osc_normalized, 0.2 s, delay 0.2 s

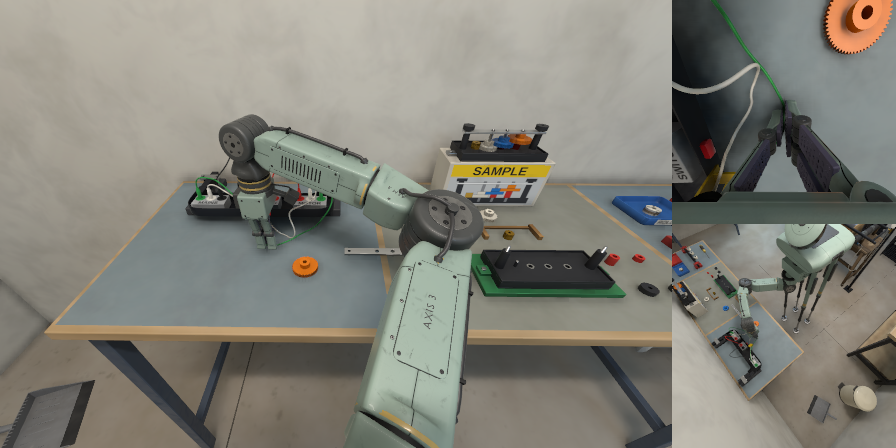R 724 160 16, 0 0 -100, -100 7 0, 2. Base. Head 0 38. Camera 242 0 442, 79 0 -61, 0 -100 0

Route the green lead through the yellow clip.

[-0.015, -0.034, 0.033, -0.029, -0.150, -0.073, 1.00, 0.000, 0.000, 0.000, 0.000, 0.000]
